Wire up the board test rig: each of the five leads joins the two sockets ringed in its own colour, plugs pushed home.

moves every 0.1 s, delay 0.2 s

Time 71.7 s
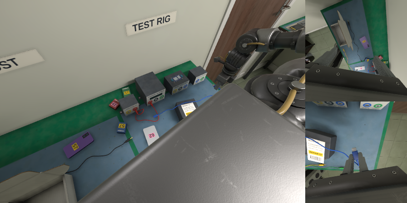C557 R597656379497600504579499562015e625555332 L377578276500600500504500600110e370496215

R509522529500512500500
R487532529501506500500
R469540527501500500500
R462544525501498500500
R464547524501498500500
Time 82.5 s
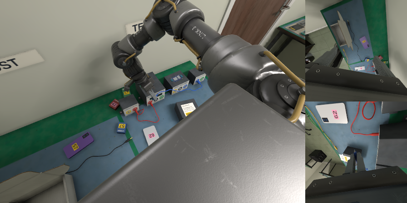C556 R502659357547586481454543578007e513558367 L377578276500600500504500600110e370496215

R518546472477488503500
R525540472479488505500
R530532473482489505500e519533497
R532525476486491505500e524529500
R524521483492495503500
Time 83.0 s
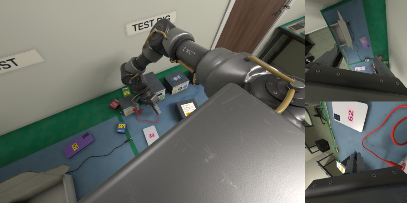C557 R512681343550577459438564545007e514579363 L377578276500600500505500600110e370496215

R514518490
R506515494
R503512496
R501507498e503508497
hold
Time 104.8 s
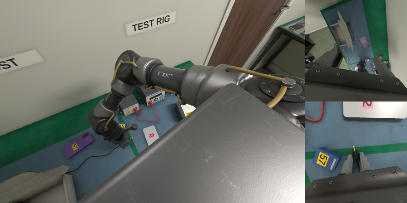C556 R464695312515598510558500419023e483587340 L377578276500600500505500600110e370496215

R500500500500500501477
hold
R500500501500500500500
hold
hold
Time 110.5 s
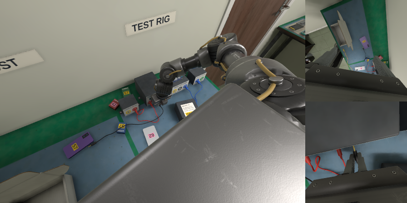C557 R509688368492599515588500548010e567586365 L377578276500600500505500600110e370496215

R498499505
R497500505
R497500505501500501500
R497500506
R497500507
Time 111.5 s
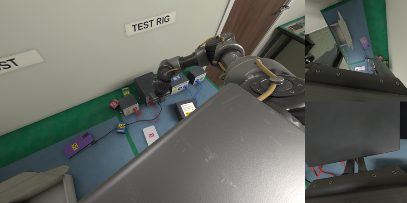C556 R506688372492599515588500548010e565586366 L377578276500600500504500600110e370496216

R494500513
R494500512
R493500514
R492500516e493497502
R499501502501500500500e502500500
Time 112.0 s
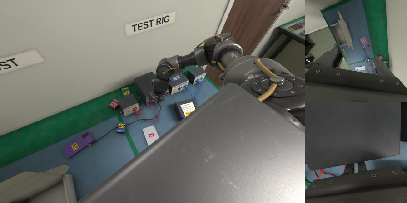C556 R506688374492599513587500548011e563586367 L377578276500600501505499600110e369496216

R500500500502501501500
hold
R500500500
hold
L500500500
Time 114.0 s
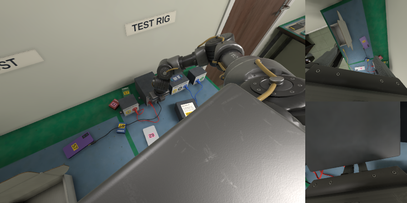C557 R506688373491598515588500548023e565586365 L377578276500600500505500600110e370496215

R501487496
R501475492
R495470486501496499500
R488473481501490498500
R475482477500482497500
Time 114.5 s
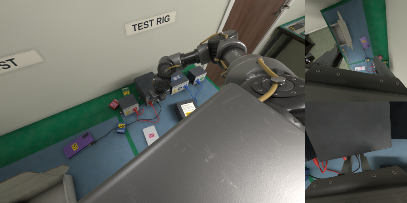C557 R506679370491598516587500550023e566582366 L377578276500600500505500600110e370496215

R466491474500475497500e464498506
R458498471499470497500
R454500470499467497500
R454501468499467497500
R454501468499467498500
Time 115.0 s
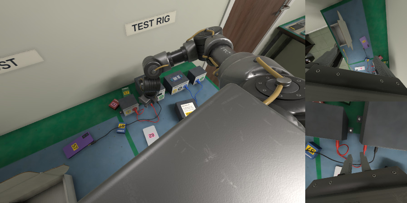C557 R487674356490599511555496583023e547582368 L377578276500600500504500600110e370496215

R453501468498467499500
R453501468498467500500e451500490
R452501467498468500500
R451501466499468501503
R451501466499470502500
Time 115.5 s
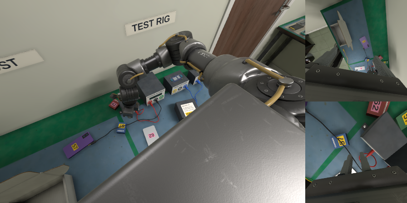C557 R462675339488599501497498600023e520584364 L377578276500600500504500600110e370496215

R451501466498471502500
R450501465498473502500e452498475
R450502466499477503500e453497472
R455505471499483503500
R464509476499489502500
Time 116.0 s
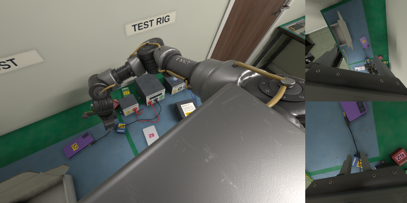C557 R436676321487599492449500586026e495584351 L377578276500600500505500600110e370496215

R479516485
R491520493500499501500
R498515499
hold
hold
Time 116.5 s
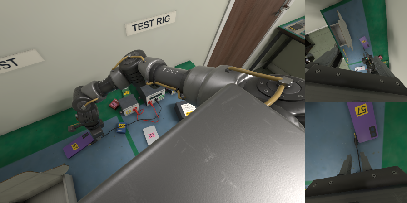C557 R425683314486598490440500580026e486588342 L377578276500600500505500600110e370496215

hold
hold
R500507501500500500497
R499515502500500500493
R499521502
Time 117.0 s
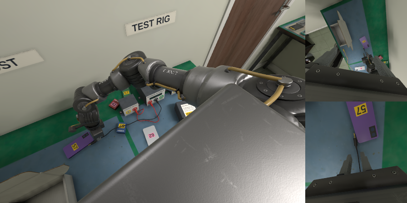C556 R425686314486598490440500580021e486589341 L377578276500600500504500600110e370496215

R499521502
R500519500
R499513500500500500481
R500507500
hold
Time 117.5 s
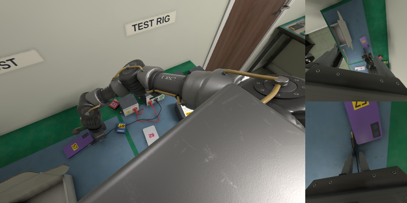C557 R424695315486598490440500580003e485595337 L377578276500600500504500600110e370496215

hold
R505498500
R510496499
R514497499
R517499498
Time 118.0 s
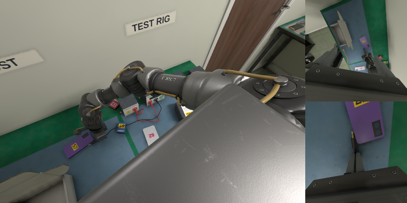C557 R426694314486598490440500580002e487595338 L377578276500600500505500600110e370496215

R516501498
R511502498499499500513e506499506
R506502499
R501499499
R499490499
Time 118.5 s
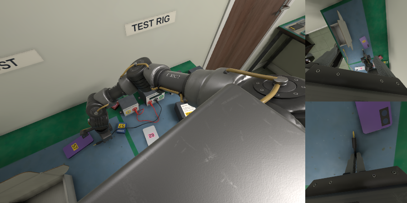C557 R433695314486598489440500580015e491595342 L377578276500600500504500600110e370496215

R496480498500500500518
R491477495
R485479491
R482485488
R483492489
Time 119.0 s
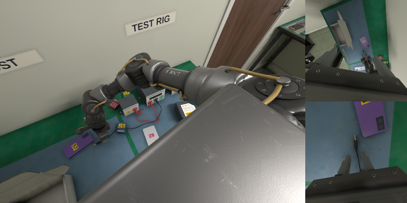C557 R429686311486598489440500580033e488591343 L377578276500600500504500600110e370496215

R489497493
hold
hold
hold
hold
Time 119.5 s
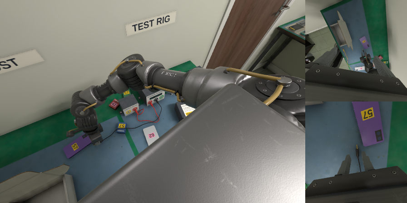C557 R424684308486598489440500580033e484590339 L377578276500600500505500600110e370496215

hold
R500507501501505499495
R500514502501509499489
R500519502501509500500
R501521502500508500500
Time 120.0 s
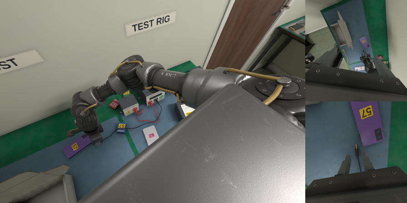C556 R424687309486599491445500584028e484592338 L377578276500600500505500600110e370496215

R501519501500505500500
R500514500
hold
R500502500
hold
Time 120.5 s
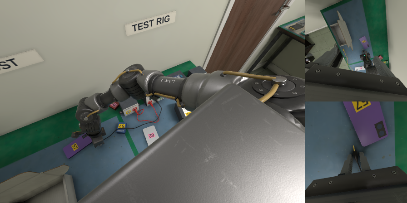C557 R424695309485599492452500587022e485597335 L377578276500600500504500600110e370496215

R501500500500500500477
hold
R500500500
hold
hold
hold
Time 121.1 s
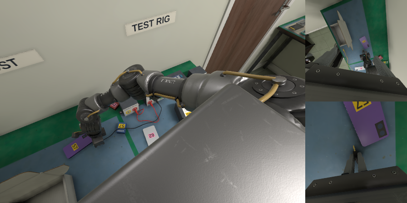C557 R424695309485599492451500587010e485597335 L377578276500600500504500600110e370496215

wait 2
R501485500
R502469500500499500500e501481515
R507454502501494500500e502470523
R514446503502488500500e505465526
R520441505503485499500e508460527
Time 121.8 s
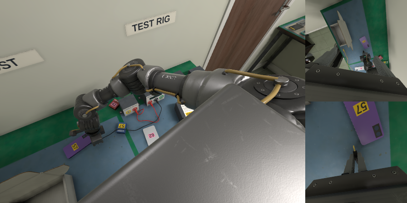C557 R426680310485599493447498584010e486590340 L377578276500600500505500600110e370496215

R525441507503485498500e509458525
R528441507502487497500e509450524
R531442508501489496500e508442521
R537446509501491495500e512438519
R543450510500493494500e518439517 Le500500500
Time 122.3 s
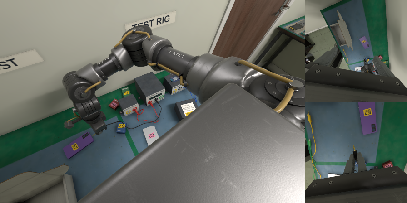C557 R438653313489599494430497571010e490565354 L377578276500600500505500600110e370496215

R551457511499495493500e526446517
R557466513498498492500e534461518
R562476514498502492500e541475520
R564484515497506492500e545475518
R565490515496509492500e550479517
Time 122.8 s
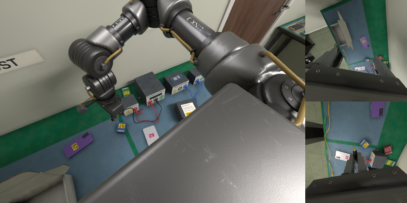C556 R465632319500600492425505566010e506542364 L377578276500600500505500600110e370496215

R565494514495512492500e556490517
R564496515495517493500e566499517
R562497517495522494500e573502513
R559498521496526495500e580503508
R555497525498529497500e584504500
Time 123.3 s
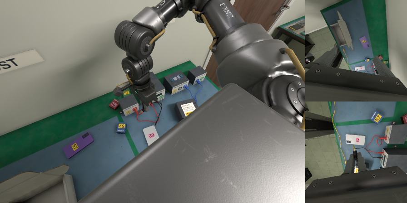C557 R498629327508598483447519582010e538537372 L377578276500600500505500600110e370496215

R549498529500531499500e582505491
R544499532502532499500
R539499536503534499500
R536500540504535499500
R534502545506534499500
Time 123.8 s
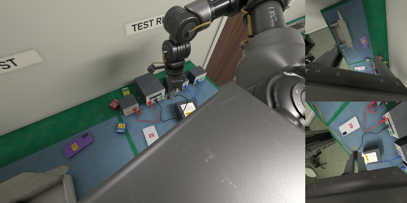C557 R526628345498598481508519598010e580540367 L377578276500600500504500600110e370496215

R532506547507533499500
R529515547507532499500
R527524545507531499500
R525535542509528500500
R522544537511526500500
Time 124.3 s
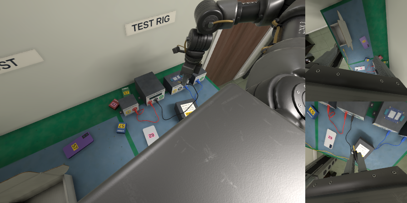C557 R540634366492599493557511581010e601548356 L377578276500600500505500600110e370496215

R517552530511523500500
R514557525510520501500
R511560521508516502500
R510561518505512502500
R507560516503507501500
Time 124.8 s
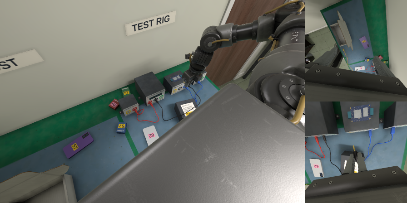C557 R550661382492599512585500553010e602557355 L377578276500600500505500600110e370496215

R503556515e477529511
R496544514
R493530511
R494514506
hold
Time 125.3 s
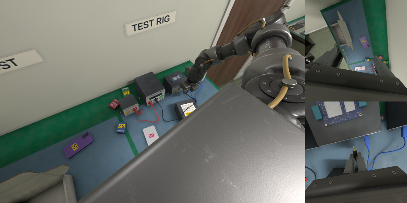C557 R552686389492599515588500547010e592569360 L377578276500600500505500600110e370496215

R498500499
hold
hold
hold
L500500500
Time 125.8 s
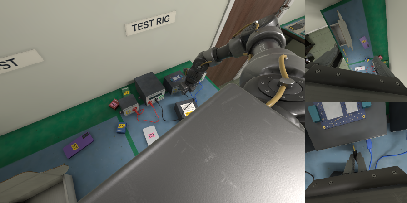C557 R551687390492599515588500548010e591570361 L377578276500600500504500600110e370496215

hold
R499500501
R498500503
R497500505499500500500
R497500506
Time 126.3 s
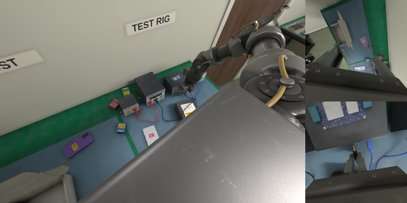C557 R551687390492599515588500548010e590570361 L377578276500600500504500600110e370496215

R497500506
R497500505
R497499505
R496500506
R496501507
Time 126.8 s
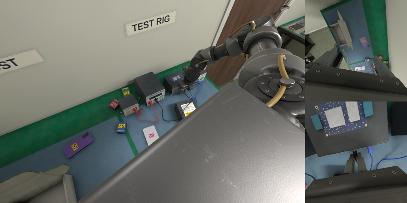C556 R549687393492599514588500548010e588570362 L377578276500600500505500600110e370496215

R495500508
R495500508
R495500508
R495500509
R494500511
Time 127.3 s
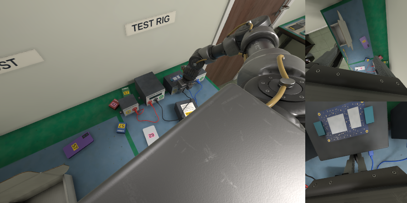C556 R548687395493599513588500548010e586571364 L377578276500600500505500600110e370496216

R492501513 L499501502
R492501513
R492500514
R491500516
R500502502500500500500
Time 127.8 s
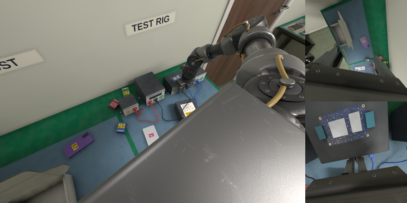C556 R547688397494599511588500548011e584572365 L377578276500600501505499600110e369496216

hold
hold
hold
L501500500
R500501501 L501500502
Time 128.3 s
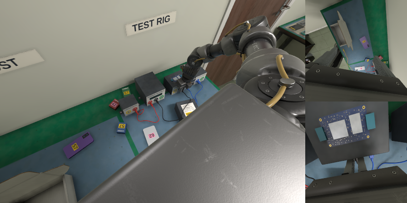C556 R548688396494599511588500548010e585571364 L377578276500600500505500600110e370496215

hold
R501501499
R502501498
hold
hold
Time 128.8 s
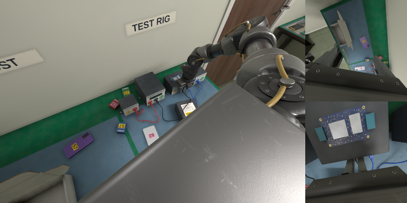C557 R548687396493599512588500548010e585571363 L378578276500600500504500600110e370496215

hold
R500500500500500500500
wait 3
R501500499500500500513
hold
hold
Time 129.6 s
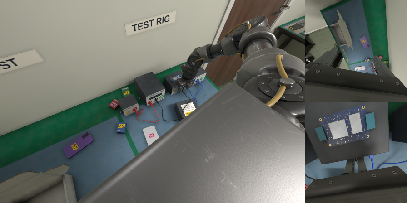C557 R548688396493599512588501548010e585571363 L378578276500600500504500600110e370496215

hold
R500498500
R501488496 L499500499
R504475490500499499500
R507468483500492498500
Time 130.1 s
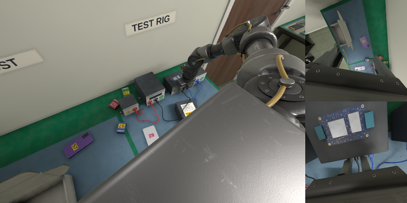C557 R548686395493599512588500548023e587570363 L377578276500600500505500600110e370496215

R508468478501483497500 L501499499
R506475475501474496500
R505484474501468495500
R504491473501462494500
R504495471501456493500e507494496
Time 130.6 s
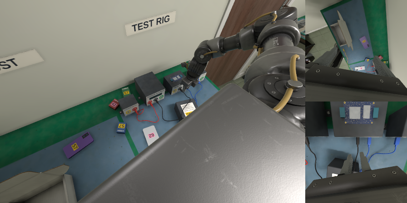C556 R551672384495599512566494575023e598562358 L377578276500600500504500600110e370496215

R504497470501454492500
R504497471501454493503
R504498472501454493500
R504499473500454493500 L500500500
R504500474499453492500
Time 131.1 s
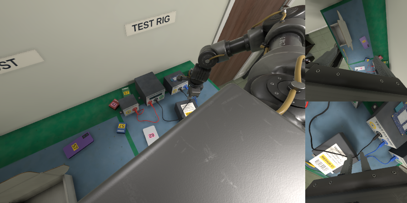C557 R553670369499599512488488599026e602561356 L377578276500600500504500600110e370496215

R504500475499453492500
R503499476499453493500
R504499476498453493500
R504500476497453494503
R503500476496453494500
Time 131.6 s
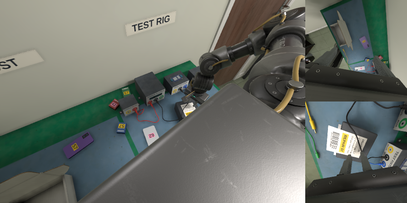C557 R555670355503599511416497555026e602562355 L377578276500600500505500600110e370496215

R504500476496453494500
R503501476495453494500
R503501475494453495500
R503501474494453496503
R504501473493454497500
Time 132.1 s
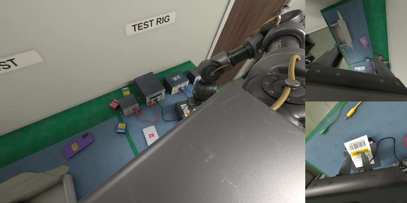C557 R557670342506600506405508471029e601564356 L377578276500600500504500600110e370496215

R504502472492454497500
R504503472492453498500
R504504471493453499500
R504506471495454499500
R504508472496455498500
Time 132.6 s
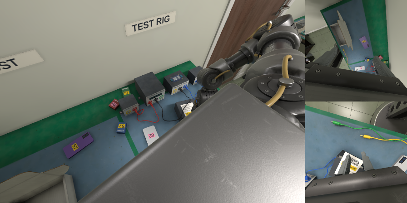C557 R559672326508600499467502406032e599569356 L377578276500600500505500600110e370496215

R504509476499456497500
R503510481501458496500
R502513485501461496500
R502515488500465496500
R502519492500477497500
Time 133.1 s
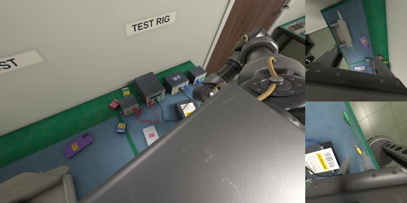C557 R561677316513599506536501407032e587582359 L377578276500600500504500600110e370496215

R501521495501490498500
R501515498
hold
hold
hold
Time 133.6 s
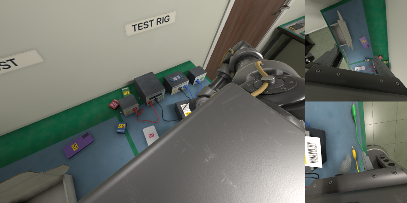C557 R561684314514598510555500417032e584590357 L377578276500600500504500600110e370496215

hold
R496506501500501500496
R492512502500501500491
R493518502499501500500
R495521502499501500500
R498519501500501500500
